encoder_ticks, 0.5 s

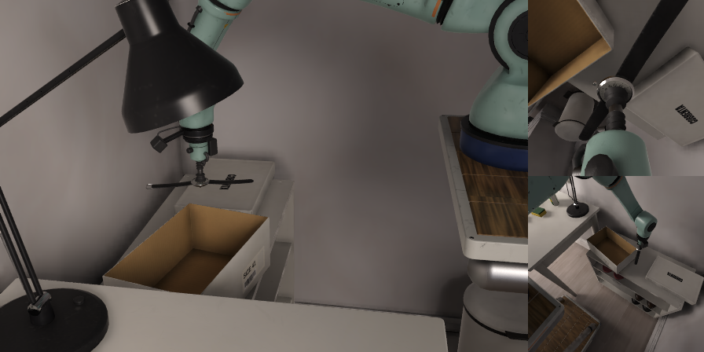R joints 12 70 -6 77 10 33 100, 849 -292 160, 0 0 -100, 84 -53 0, 0. Camera 469 877 703, 18 -90 -40, -98 -19 -2
2180,2847,1977,2922,2167,2426,3185,0

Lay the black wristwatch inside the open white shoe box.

2128,2809,2010,3026,2116,2361,3041,0
